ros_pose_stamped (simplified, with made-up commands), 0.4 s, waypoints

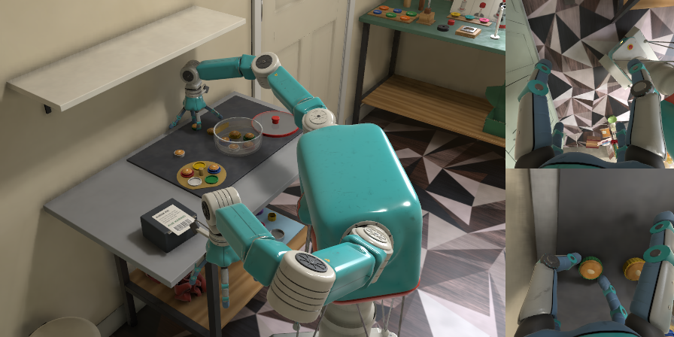R 453 -680 26, -1 0 -100, -26 97 0, 39, tips 0 -26 123, 96 0 108, 0 26 123, -94 0 110. L 371 227 146, 1 0 -100, 0 -100 0, 126, tips 0 73 123, 73 0 123, 0 -73 123, -73 0 123. Base. Camera 369 1126 1081, -6 -82 -57, -100 7 0
right_pose: {position: {x: 0.4527, y: -0.6797, z: 0.0257}, orientation: {x: 0.129, y: -0.992, z: 0.000, w: 0.004}}
right_gripper: {position: 0.0389}
right_thumb: {thumb_x: 0.0000, thumb_y: -0.0260, thumb_z: 0.1232}
right_index: {index_x: 0.0961, index_y: 0.0000, index_z: 0.1084}
right_middle: {middle_x: 0.0000, middle_y: 0.0263, middle_z: 0.1231}
right_ring: {ring_x: -0.0944, ring_y: 0.0000, ring_z: 0.1103}
left_pose: {position: {x: 0.3714, y: 0.2267, z: 0.1458}, orientation: {x: 1.000, y: 0.001, z: 0.003, w: 0.002}}
left_gripper: {position: 0.1261}
left_thumb: {thumb_x: 0.0000, thumb_y: 0.0727, thumb_z: 0.1231}
left_index: {index_x: 0.0728, index_y: 0.0000, index_z: 0.1231}
left_middle: {middle_x: 0.0000, middle_y: -0.0728, middle_z: 0.1231}
left_ring: {ring_x: -0.0728, ring_y: 0.0000, ring_z: 0.1231}
base: {forward: 0.0000, left: 0.0000, turn_left: 0.000}

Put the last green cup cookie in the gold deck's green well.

right_pose: {position: {x: 0.4528, y: -0.6793, z: 0.0228}, orientation: {x: 0.129, y: -0.992, z: 0.000, w: 0.004}}
right_gripper: {position: 0.0180}
right_thumb: {thumb_x: 0.0000, thumb_y: -0.0197, thumb_z: 0.1216}
right_index: {index_x: 0.0956, index_y: 0.0000, index_z: 0.1088}
right_middle: {middle_x: 0.0000, middle_y: 0.0179, middle_z: 0.1206}
right_ring: {ring_x: -0.0951, ring_y: 0.0000, ring_z: 0.1095}
left_pose: {position: {x: 0.3715, y: 0.2268, z: 0.1458}, orientation: {x: 1.000, y: 0.001, z: 0.003, w: 0.002}}
